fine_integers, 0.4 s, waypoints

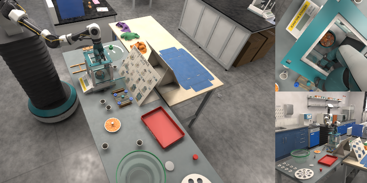R 382 -700 269, -13 -80 -58, 9 58 -81, 8, tips 15 36 123, 23 59 125, 6 60 125, -10 43 56, -22 42 51. Base. Camera -10 -1625 1123, 41 49 -76, 81 -58 6
38215,-70042,26891,-2240,-27193,13948,843,1502,3632,12322,2328,5941,12515,614,6008,12472,-981,4284,5586,-2179,4153,5067,0,0,0

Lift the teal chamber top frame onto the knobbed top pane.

38252,-70168,28445,-2457,-27812,13912,0,1704,4715,11931,2235,5130,12210,564,5196,12066,-993,4252,5586,-2102,4072,5145,20,13,0
